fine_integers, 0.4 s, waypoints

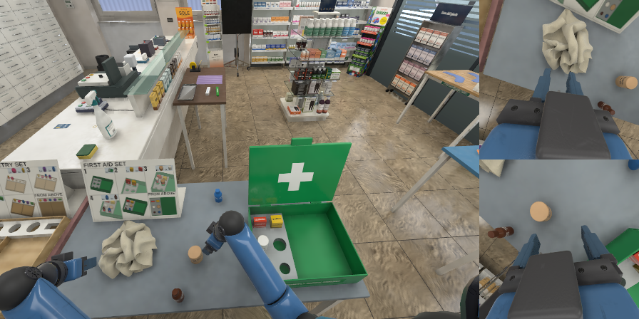R 445 66 924, 22 32 -92, 82 -57 0, 84. L 369 461 994, 49 9 -87, 17 -98 0, 34. Base. Camera 113 -7 1647, 73 -6 -68, -8 -100 0
44520,6646,92401,-25822,-13418,-5210,8425,36857,46088,99369,-29807,-2595,-7993,3430,0,0,0

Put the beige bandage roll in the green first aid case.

44154,14700,90401,-26852,-12277,-4817,8425,36908,46109,99419,-29833,-2613,-7957,3430,-3,-5,-2
